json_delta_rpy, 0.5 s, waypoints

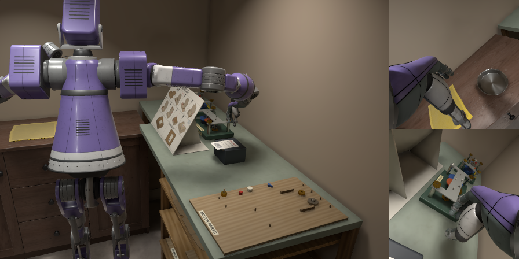R 186 -672 131, 0 1 -100, 98 18 0, 30, tips 15 24 124, 24 69 126, 6 69 125, -10 40 66. L 495 175 245, 0 0 -100, -100 0 0, 96, tips 15 12 123, 21 -106 124, 4 -106 125, -13 -107 122. Base. Camera -1251 -187 725, 90 -18 -39, -18 -98 4

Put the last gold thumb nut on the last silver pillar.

{"right": {"position": {"x": -30.8, "y": -35.5, "z": -11.4}, "rotation": {"roll": -0.5, "pitch": -0.1, "yaw": -17.5}, "thumb": {"thumb_x": 0.2, "thumb_y": -0.1, "thumb_z": 0.0}, "index": {"index_x": 0.0, "index_y": -0.1, "index_z": 0.0}, "middle": {"middle_x": -0.5, "middle_y": 0.0, "middle_z": 0.0}, "ring": {"ring_x": -0.1, "ring_y": 0.6, "ring_z": -0.1}}, "left": {"position": {"x": 0.2, "y": -0.1, "z": 0.0}}}
